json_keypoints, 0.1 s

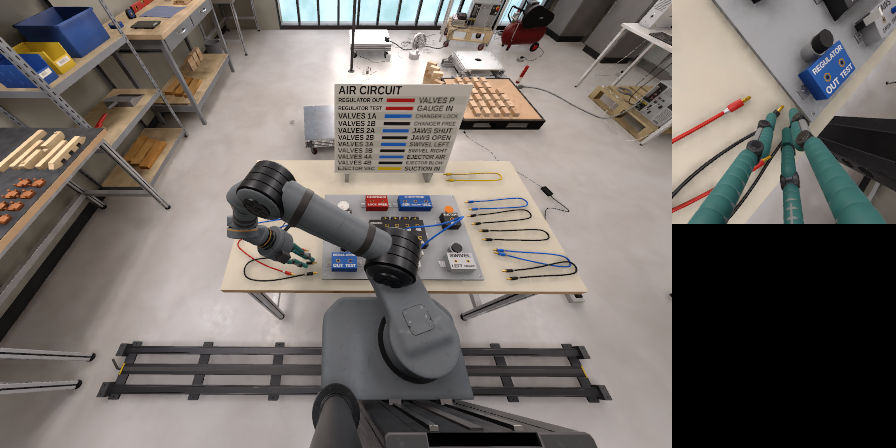R 348 276 40, 4 -50 -87, 6 -86 50, 24. Base. Head 0 57. Camera 10 169 816, 54 0 -84, 0 -100 0
{"arm": {"points": [343.6, 335.7, 143.9, 347.0, 295.2, 28.8, 349.5, 256.8, 51.0]}, "base": [0.0, 0.0, 0.000], "head": [-0.002, 0.998]}

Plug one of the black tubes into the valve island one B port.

{"arm": {"points": [352.2, 337.7, 128.9, 355.1, 297.2, 13.9, 357.4, 258.8, 36.0]}, "base": [0.0, -0.1, 0.000]}
